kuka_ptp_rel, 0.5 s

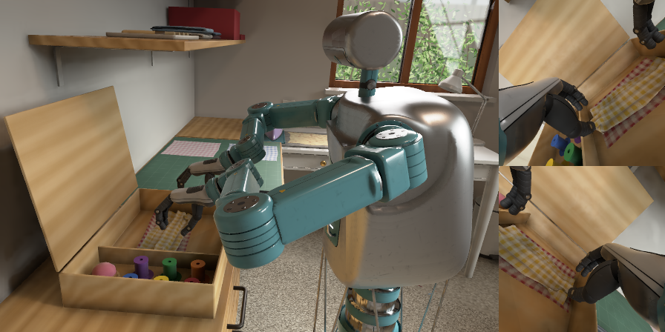R joints 88 34 -97 123 16 -87 96, 534 -92 89, 35 0 -94, 94 0 35, 35, tips 15 22 125, 24 72 125, 6 72 125. L joints 84 35 -93 124 14 -89 92, 534 98 90, 35 0 -94, -94 0 -35, 35, tips 15 -22 124, 24 -72 125, 6 -72 125. Torso joints 237. Base. Camera 315 900 532, 5 -94 -32, -100 -7 4

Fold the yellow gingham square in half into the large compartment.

R: PTP_REL {A1 5.55, A2 0.71, A3 5.69, A4 4.44, A5 12.67, A6 -4.59, A7 -2.93}
R: GRIP(35.3)
L: PTP_REL {A1 4.63, A2 0.42, A3 6.34, A4 4.47, A5 12.13, A6 -5.56, A7 -3.14}
L: GRIP(35.8)
